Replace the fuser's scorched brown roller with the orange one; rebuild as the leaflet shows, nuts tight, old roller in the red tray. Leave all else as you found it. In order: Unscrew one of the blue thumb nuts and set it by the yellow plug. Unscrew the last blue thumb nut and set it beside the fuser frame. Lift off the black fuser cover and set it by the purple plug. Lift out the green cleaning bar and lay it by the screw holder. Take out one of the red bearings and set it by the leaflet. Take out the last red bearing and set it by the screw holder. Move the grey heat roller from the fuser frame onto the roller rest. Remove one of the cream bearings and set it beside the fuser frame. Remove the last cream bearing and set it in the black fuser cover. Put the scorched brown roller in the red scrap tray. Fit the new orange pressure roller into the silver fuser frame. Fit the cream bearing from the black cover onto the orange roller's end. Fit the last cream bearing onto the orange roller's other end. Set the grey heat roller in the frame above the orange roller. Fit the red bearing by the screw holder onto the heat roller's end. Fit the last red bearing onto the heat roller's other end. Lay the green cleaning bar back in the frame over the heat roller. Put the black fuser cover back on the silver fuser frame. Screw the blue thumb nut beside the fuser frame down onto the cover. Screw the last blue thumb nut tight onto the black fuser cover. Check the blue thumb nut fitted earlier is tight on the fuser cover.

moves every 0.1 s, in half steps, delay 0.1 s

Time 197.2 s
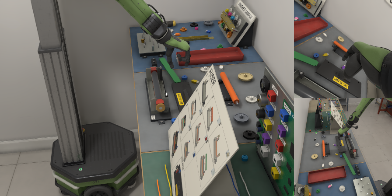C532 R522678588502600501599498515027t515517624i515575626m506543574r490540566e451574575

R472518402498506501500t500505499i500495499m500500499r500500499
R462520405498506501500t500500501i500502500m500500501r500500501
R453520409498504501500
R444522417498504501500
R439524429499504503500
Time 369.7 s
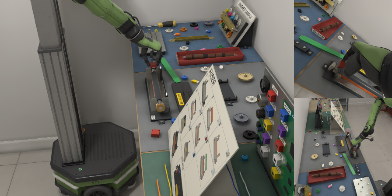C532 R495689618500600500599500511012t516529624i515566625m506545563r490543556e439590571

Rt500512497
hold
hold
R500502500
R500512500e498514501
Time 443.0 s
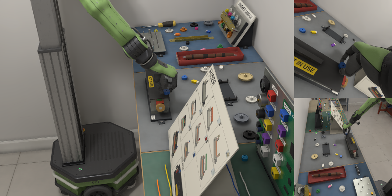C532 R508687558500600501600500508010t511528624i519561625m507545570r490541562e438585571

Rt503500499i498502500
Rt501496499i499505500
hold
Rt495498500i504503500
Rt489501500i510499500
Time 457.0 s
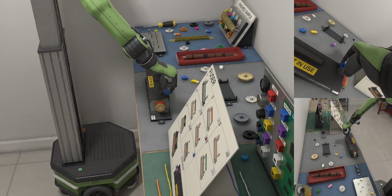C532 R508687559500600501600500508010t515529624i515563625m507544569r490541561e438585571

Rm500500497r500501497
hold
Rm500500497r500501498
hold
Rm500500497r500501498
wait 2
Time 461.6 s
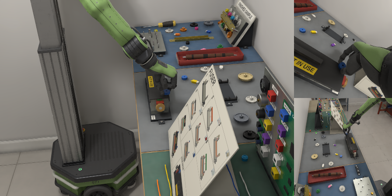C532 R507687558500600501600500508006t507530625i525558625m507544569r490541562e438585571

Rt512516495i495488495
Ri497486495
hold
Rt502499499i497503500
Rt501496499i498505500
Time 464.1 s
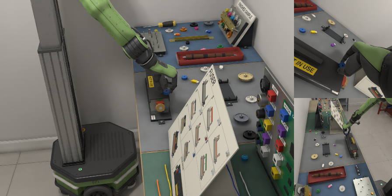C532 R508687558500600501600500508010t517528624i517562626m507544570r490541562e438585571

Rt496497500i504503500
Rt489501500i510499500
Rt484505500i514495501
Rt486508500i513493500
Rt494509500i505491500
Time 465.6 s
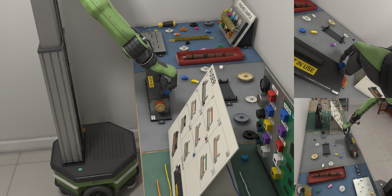C532 R508687558500600501600500508008t510529625i523560625m507544569r490541562e438585571

Ri496486495
Rt503501499i496502500
Rt501498499i498504500
Rt500496499i499505500
Rt498497499i502504499
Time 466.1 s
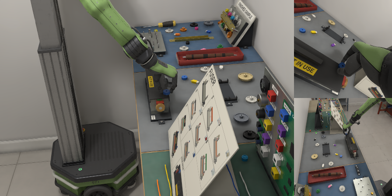C532 R508687559500600501600500508012t517527625i515564626m507544570r490541562e438585571

Rt492499500i508501500
Rt486504500i514497500
Rt485507500i515493500
Rt491509500i509492500
Rt500511499i500490498
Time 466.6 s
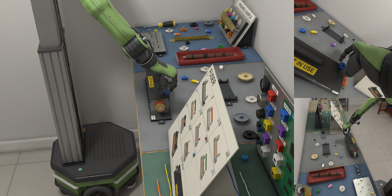C532 R508687558500600501600500508011t504527624i528564626m507544570r490541562e438585571

Rt509514498i493486496
Rt512515498i491485495
Rt513510499i494491497
hold
Rt513511498i494491496
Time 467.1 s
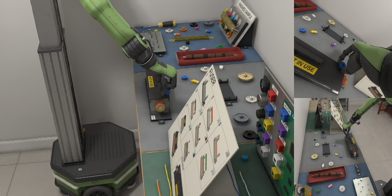C532 R507687558500600501600500508002t503533624i528555625m507544570r490541562e438585571

Rt513512496i494491495
Rt513514496i493490495
Rt513515495
Rt512516495i495488495
Rt510517494
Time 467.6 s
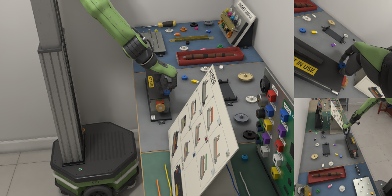C532 R508687559500600501600500508008t510529625i521560625m507544570r490541562e438585571

Ri498486495
Rt502499499i497503500
Rt501496499i498505500
Rt499496500i500505500
Rt494498500i505503500
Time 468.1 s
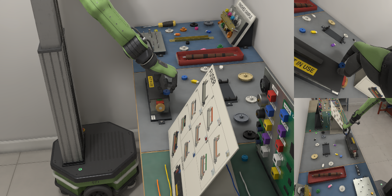C532 R508687559500600501600500508012t517527624i515564625m507544570r490541562e438585571

Rt488502500i512499500
Rt485506500i515494500
Rt488508500i512492500
Rt496509500i503491499
Rt506513499i495488497
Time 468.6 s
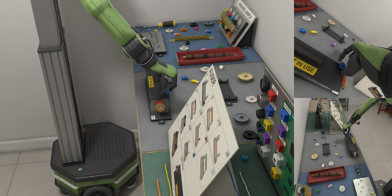C532 R508687558500600501600500508009t502529624i530562626m507544570r490541562e438585571

Rt511515498i491485495
Rt514511499i494490497
Rt513510498
Ri495491496
Rt513512496i494490495
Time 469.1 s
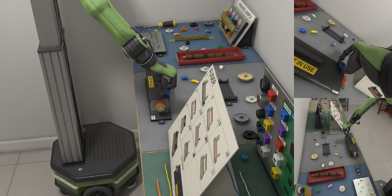C532 R507687558500600501600500508003t504532625i527556625m507544570r490541562e438585571

Rt513513496i493490495
Rt513514495
Rt512516495i494488495
Rt511517495
Ri497486495
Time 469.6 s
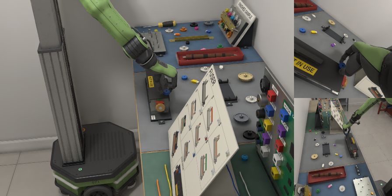C532 R508687558500600501600500508009t512528625i521560626m507544570r490541562e438585571

Rt503500499i497502500
Rt501497499i498504500
Rt500496499i499505500
Rt497497500i503504500
Rt490500500i509501500
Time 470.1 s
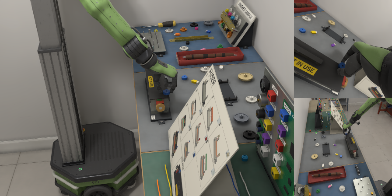C532 R508687559500600501600500508014t517526624i515565626m507544570r490541562e438585571

Rt485505500i514496500
Rt485508500i514492500
Rt493509500i508491499
Rt503511499i499489498
Rt510514498i492486496
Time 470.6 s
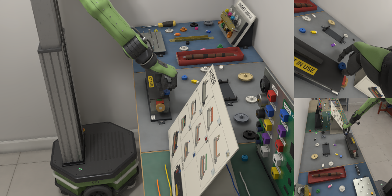C532 R507687558500600501600500508005t500531624i532559625m507544570r490541562e438585571

Rt512515497i491486495
Rt513510499i494491497
Rt514510498i495491496
Ri495491496
Rt514512496i494490495
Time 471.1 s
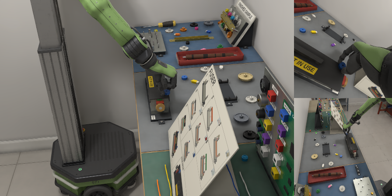C532 R507687558500600501600500508003t504532625i527556625m507544570r490541562e438585571

Ri493490495
Rt513515495
Rt512516495i495487495
Ri497486495
hold
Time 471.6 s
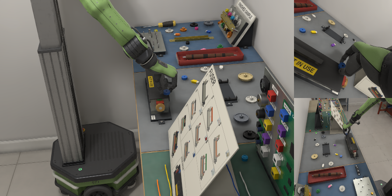C532 R508687558500600501600500508009t512528625i520561626m507544570r490541562e438585571

Rt502499499i497503500
Rt501496499i498506499
Rt499496499i501505499
Rt494498500i507502500
Rt487503500i513498500
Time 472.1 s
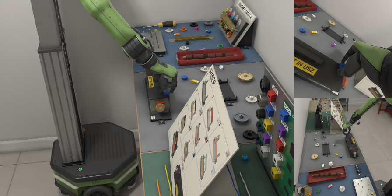C532 R508687559500600501600500508015t516525624i515566625m507544570r490541562e438585571

Rt484507500i514493500
Rt489509500i510492500
Rt499510500i502490499
Rt508513499i495487497
Rt512515497i491485495
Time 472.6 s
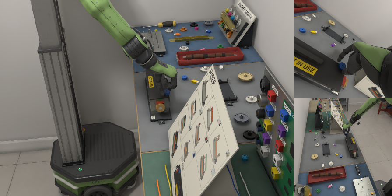C532 R507687558500600501600500508005t500532624i531559625m507544570r490541562e438585571

Rt513511499i493490497
Rt513510498i494491496
hold
Rt513512496i494491495
Rt514513496
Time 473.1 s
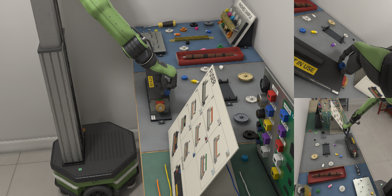C532 R507687558500600501600500508004t505531625i527556625m507544570r490541562e438585571

Rt513514495i493490495
Rt512516495
Rt511517495i496487495
hold
Rt503500499i497502500
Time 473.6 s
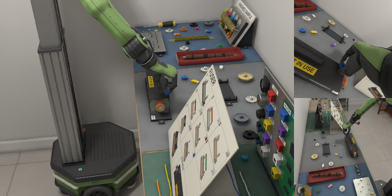C532 R508687558500600501600500508009t514528625i518561625m507544570r490541562e438585571

Rt501497499i498505500
Rt500496499i499505500
Rt496497500i504503500
Rt489500500i510500500
Rt484505500i514495500
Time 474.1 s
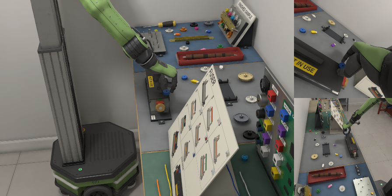C532 R508687559500600501600500508016t515524624i518567626m507544570r490541562e438585571

Rt486508500i513493500
Rt494510500i505491499
Rt504512499i497488497
Rt511515498i492485496
Rt514511499i493489497
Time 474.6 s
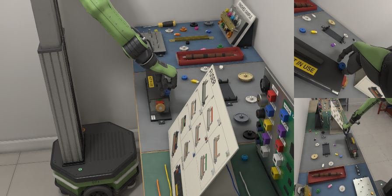C532 R507687558500600501600500508003t501532624i530557625m507544570r490541562e438585571

hold
Rt513510498i494491496
Rt513512497
Rt513513496i494490495
Rt513514495i494490495
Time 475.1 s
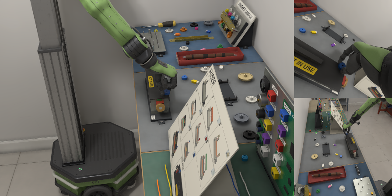C532 R507687558500600501600500508005t506530625i526557625m507544570r490541562e438585571

Rt513515495i494489495
Rt512516495i495487495
hold
Rt504501499i497502500
Rt502498499i498504500
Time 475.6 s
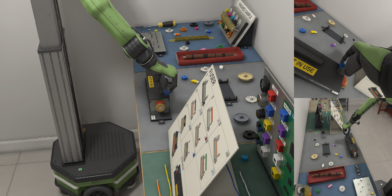C532 R508687559500600501600500508010t515528625i517561626m507544570r490541562e438585571

Rt501496499i498505499
Rt498497500i501504500
Rt492499500i508501500
Rt486504500i514497500
Rt485508500i515493500
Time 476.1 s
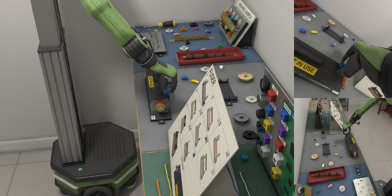C532 R508687558500600501600500508016t514524624i518567626m507544570r490541562e438585571

Rt491509500i509492500
Rt500511499i500490498
Rt509514498i493486496
Rt512516497i491485495
Rt513510499i494491497
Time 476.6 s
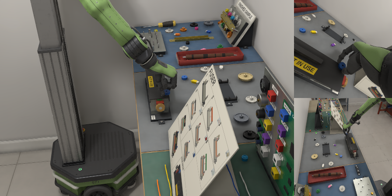C532 R507687558500600501600500508002t502533624i529555624m507544570r490541562e438585571

Ri494491496
Rt513511498
Rt513512496i494491495
Rt514514495i494490495
Ri493489495
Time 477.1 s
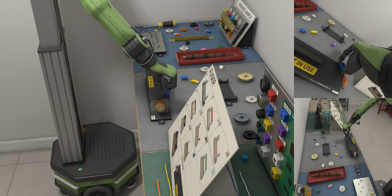C532 R507687558500600501600500508005t506530625i526557625m507544570r490541562e438585571

Rt512516495
Rt510517494i496487495
hold
Rt502499499i498503500
Rt500496499i499505500
